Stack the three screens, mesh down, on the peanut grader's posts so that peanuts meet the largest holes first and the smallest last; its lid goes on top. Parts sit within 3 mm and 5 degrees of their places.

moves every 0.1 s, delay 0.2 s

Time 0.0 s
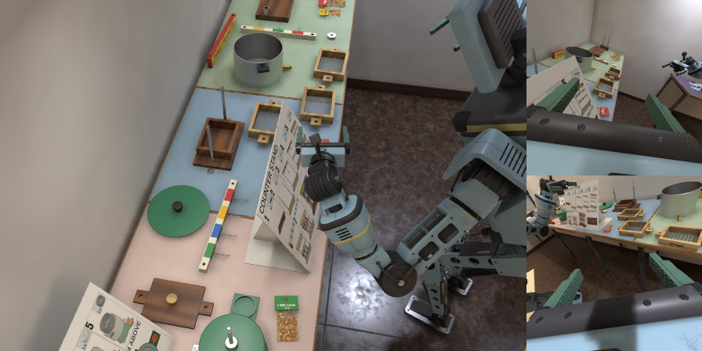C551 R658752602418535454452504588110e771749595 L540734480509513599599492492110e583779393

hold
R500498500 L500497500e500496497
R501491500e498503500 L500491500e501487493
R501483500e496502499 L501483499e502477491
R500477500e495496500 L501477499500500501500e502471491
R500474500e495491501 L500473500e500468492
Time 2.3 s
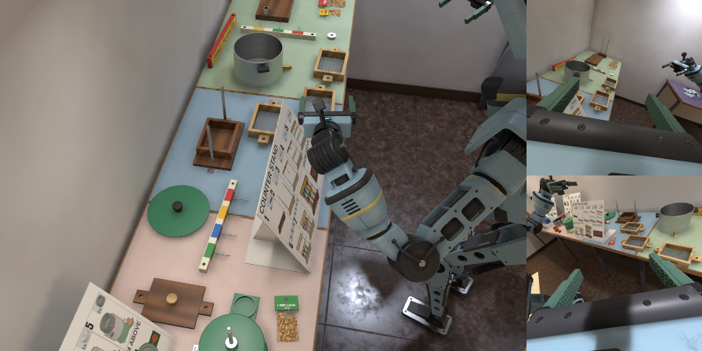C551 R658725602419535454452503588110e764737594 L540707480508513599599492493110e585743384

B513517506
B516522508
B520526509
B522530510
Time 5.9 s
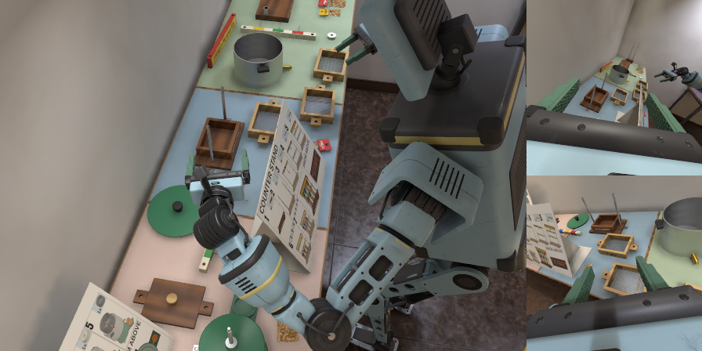C551 R565754580416548475474505596063e684740573 L473707433495513599599492506110e530743345

R490543515502516494500
R491541515502516495492e489517498
R493535513502514495500e488528491
R494530510502512496497
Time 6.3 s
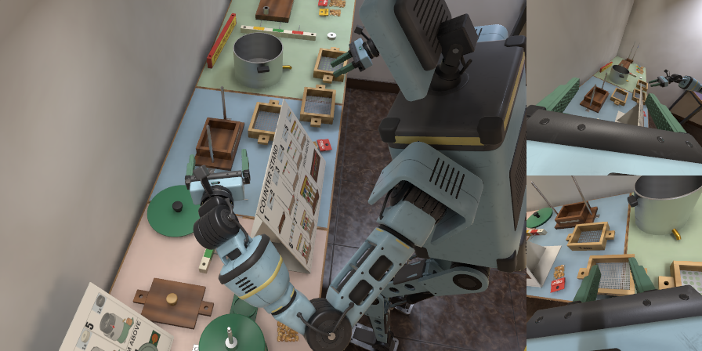C551 R560773586417555497498503600041e681742574 L473707433495513599599492506110e530743344

R496522508502509497500
R497517505501506497500
R498509503
hold
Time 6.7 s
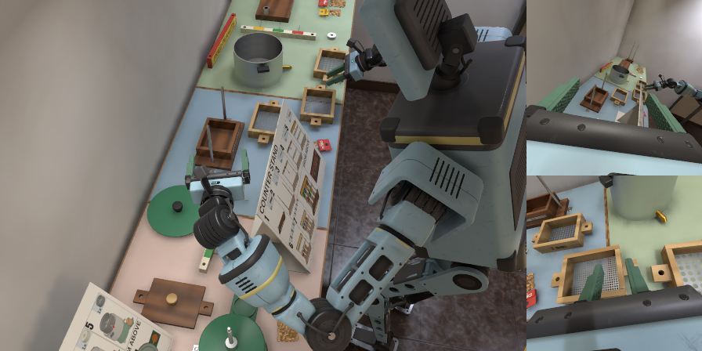C551 R557785590420560511514500599037e677752569 L473707433495513599599492506110e530743344

R501500500500501500500
hold
R500500500
R500502500
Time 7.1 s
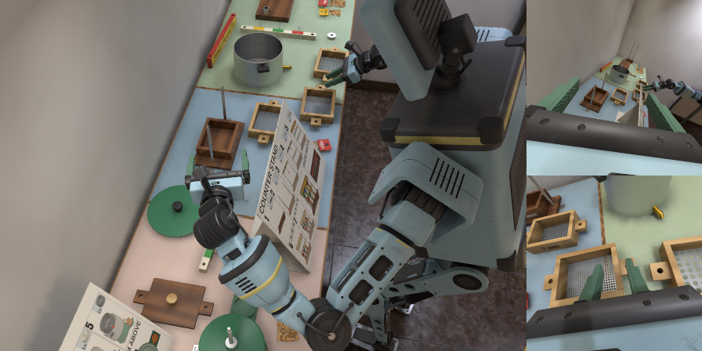C551 R557786590421560513516500599037e677754568 L473707433495513599599492506110e530743345

R499509500
R498517500
R498520500
R499519500500500501500
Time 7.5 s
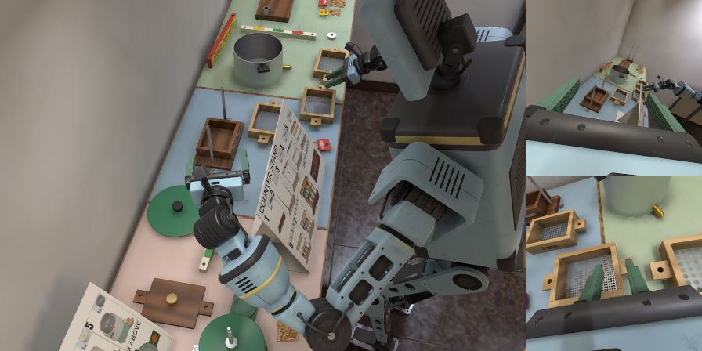C551 R557789590421560513516500599037e676755567 L473707433495513599599492506110e530743345

R500515500
R501512500
R500506500
hold
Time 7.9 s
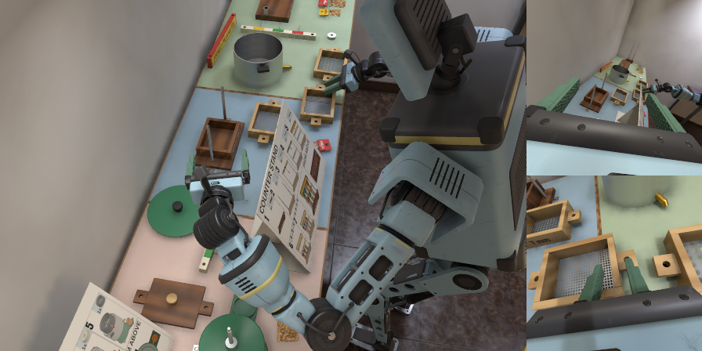C551 R556796590421560513516500599037e675758565 L473707433495513599599492506110e530743345

hold
R500500500500500500464
hold
hold
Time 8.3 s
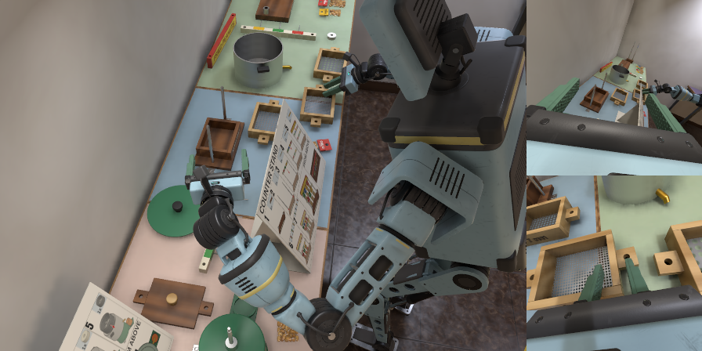C551 R556797590421560513516500599036e675758565 L473707433495513599599492506110e530743345

hold
hold
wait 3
R499488500
R496475498
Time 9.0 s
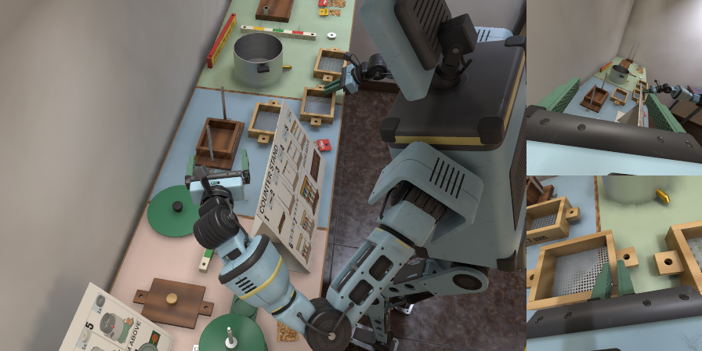C551 R556797590421560513516500599011e675758565 L473707433495513599599492506110e530743345

R486466491
R476464484
R467466480
R463471477
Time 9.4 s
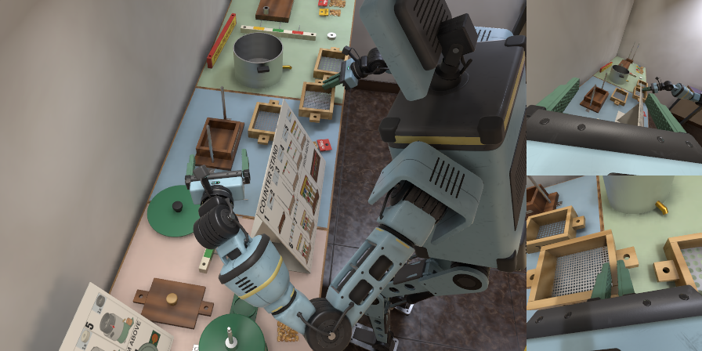C551 R552787587421560513516500599011e671759567 L473707433495513599599492506110e530743345

R461473475
R461473475499501501500
R461473475
R461473475
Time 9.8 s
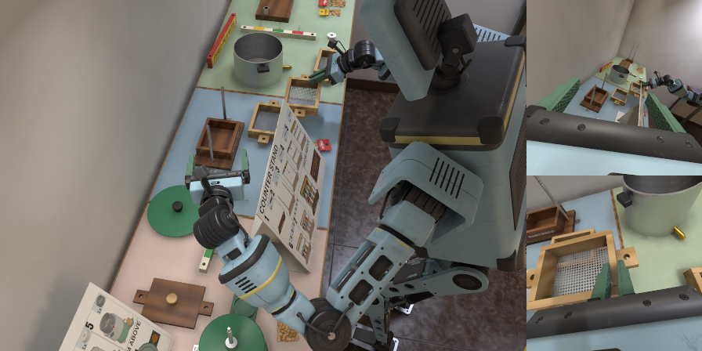C551 R536773577421560513516500599011e651765568 L473707433495513599599492506110e530743345

R461473476
R461473475
R462473475
R461473475
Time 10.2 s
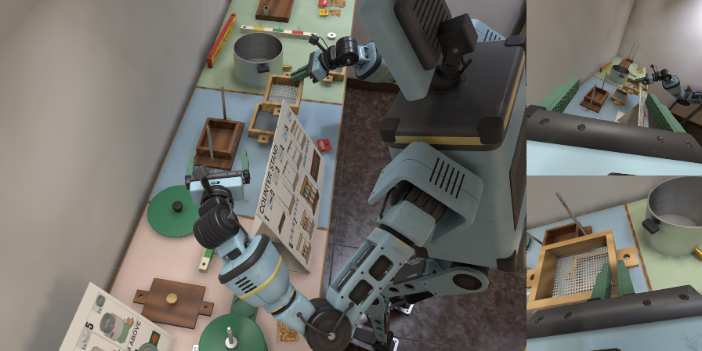C551 R519761567421560514517500599011e628766566 L473707433495513599599492506110e530743345

R460474475499501501500
R460477475
R460482474
R460488474499500500500e460482487
